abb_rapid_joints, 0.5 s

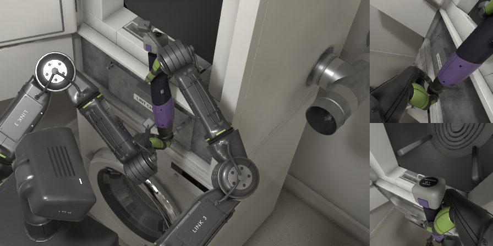R joints 109 14 -69 77 83 -87 79, 524 54 428, -12 45 -88, 99 -5 -16, 31, tips 15 20 124, 21 64 125, 5 69 126, -12 71 121, -27 83 109. L joints 121 -1 -113 112 73 -93 -137, 473 -15 252, 81 -29 -50, -11 -93 36, 12, tips 17 -30 124, 16 -67 125, 7 -46 63, -10 -43 56, -22 -41 51. Torso joints 366. Base. Camera -388 -498 1583, 56 28 -78, 53 -85 8
T_ROB_R: MoveAbsJ [108.5,13.6,-68.8,76.8,82.8,-87.4,79.0], vmax, fine, tool0;
T_ROB_R: g_MoveTo 31.4;
T_ROB_R: Set_thumb [14.8,20.1,124.1];
T_ROB_R: Set_index [21.0,64.3,125.1];
T_ROB_R: Set_middle [5.0,68.8,125.7];
T_ROB_R: Set_ring [-12.4,71.1,121.0];
T_ROB_R: Set_little [-27.3,83.0,109.4];
T_ROB_L: MoveAbsJ [120.8,-0.7,-113.3,111.8,72.7,-93.4,-137.0], vmax, fine, tool0;
T_ROB_L: g_MoveTo 11.6;
T_ROB_L: Set_thumb [16.9,-29.5,123.8];
T_ROB_L: Set_index [16.5,-66.8,124.7];
T_ROB_L: Set_middle [6.7,-45.5,62.5];
T_ROB_L: Set_ring [-10.5,-42.8,56.2];
T_ROB_L: Set_little [-21.8,-41.4,51.1];
Set_torso [366.0];
Set_base [0.0,0.0,0.0];

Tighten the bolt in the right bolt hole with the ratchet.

T_ROB_R: MoveAbsJ [108.9,13.6,-68.8,77.2,82.7,-87.9,79.2], vmax, fine, tool0;
T_ROB_R: g_MoveTo 16.6;
T_ROB_R: Set_thumb [13.8,39.8,119.2];
T_ROB_R: Set_index [20.8,61.5,124.5];
T_ROB_R: Set_middle [5.2,54.4,120.1];
T_ROB_R: Set_ring [-12.2,66.5,120.0];
T_ROB_R: Set_little [-27.3,83.6,109.4];
T_ROB_L: MoveAbsJ [120.8,-0.7,-113.1,112.0,72.7,-93.5,-136.8], vmax, fine, tool0;
T_ROB_L: g_MoveTo 0.0;
T_ROB_L: Set_thumb [22.3,-59.6,111.8];
T_ROB_L: Set_index [20.5,-35.1,111.0];
T_ROB_L: Set_middle [6.8,-45.5,62.5];
T_ROB_L: Set_ring [-10.7,-43.1,56.1];
T_ROB_L: Set_little [-21.4,-41.4,51.1];
